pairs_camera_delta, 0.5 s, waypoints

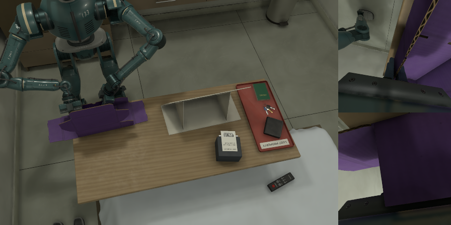R -495 66 1598, 22 97 6, 96 -23 17, 2. L -370 -42 1685, -43 57 70, 28 82 -49, 6. Base. Camera 2283, 4 -50 -86

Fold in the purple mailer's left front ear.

R: position x=-1 y=+3 z=+4 rotation rx=-0.8 ry=+0.0 rz=+0.4 grip=-2 | L: position x=+15 y=-20 z=-26 rotation rx=+0.1 ry=-0.7 rz=-0.1 grip=+12 | base forward=+0 left=+0 turn_left=+0.0
